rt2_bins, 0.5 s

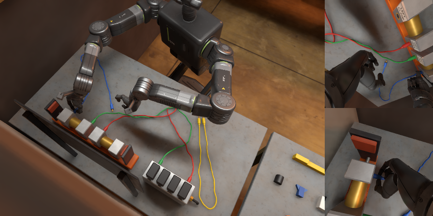R 698 -93 900, 31 36 -88, 12 -93 -34, 4, tips 16 34 106, 19 60 108, 7 45 62, -10 43 55, -22 42 51. L 531 45 975, 33 -82 -47, 14 -45 88, 14, tips 17 -26 107, 18 -68 108, 6 -43 74, -10 -41 66, -21 -39 60. Base. Camera 748 528 1943, -32 -30 -90, -72 69 2

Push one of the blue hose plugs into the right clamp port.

0 128 128 128 128 128 128 225 128 124 128 127 134 128 128 128 133 128 126 133 128 127 130 128 128 128 128 128 128 217 128 128 128 128 128 128 128 128 128 128 128 128 128 128 128 128 128 128
